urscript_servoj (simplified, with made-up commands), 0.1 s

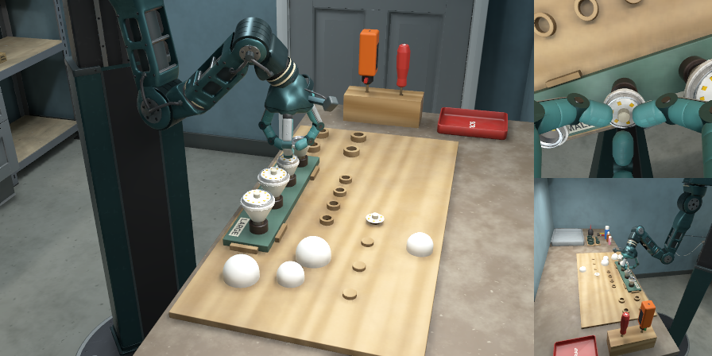R joints -35 3 131 32 -104 143, 300 220 97, 0 0 -100, -3 -100 0, 21, tips 0 -19 136, 16 9 136, -16 9 136. Torso joints 719. Base. Camera 1313 -286 642, -81 36 -47, 42 91 -3
servoj([-0.6031, 0.0438, 2.2832, 0.5623, -1.8210, 2.4890])
rq_move(220)
set_thumb([0.000, -0.019, 0.136])
set_index([0.016, 0.009, 0.136])
set_middle([-0.016, 0.009, 0.136])
set_torso([0.719])
set_base([0.000, 0.000, 0.0000])

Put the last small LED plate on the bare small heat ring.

servoj([-0.5924, 0.1412, 2.2066, 0.5380, -1.8199, 2.5323])
set_index([0.015, 0.009, 0.136])
set_middle([-0.016, 0.010, 0.136])
set_base([0.000, 0.000, 0.0002])
